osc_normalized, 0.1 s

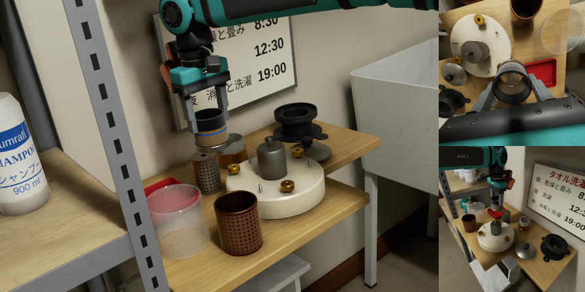R 784 152 191, -1 0 -100, 7 100 0, 68. Camera 59 667 518, 74 -54 -40, -64 -75 -16

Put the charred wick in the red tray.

[0.086, 0.101, -0.050, 0.000, 0.000, 0.000, -0.03]
